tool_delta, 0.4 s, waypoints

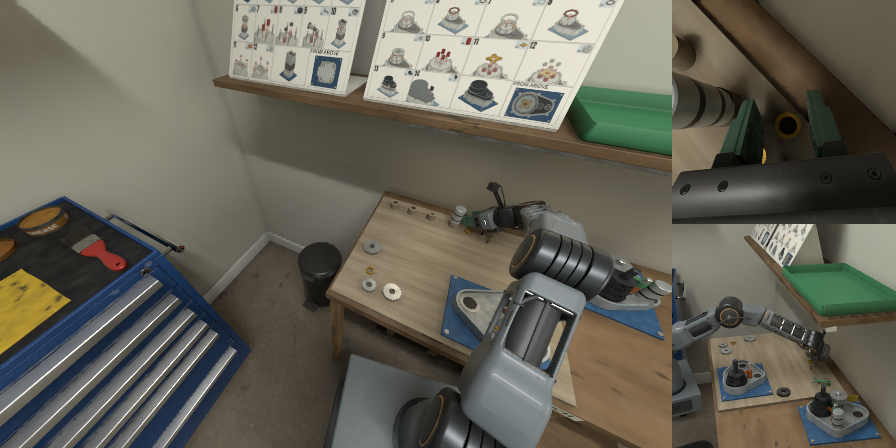R 491 571 576, -33 70 63, 89 0 45, 41. Base. Camera 1408, 0 72 69, 100 0 0

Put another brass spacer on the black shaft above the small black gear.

R499500501500500500460 B500500500
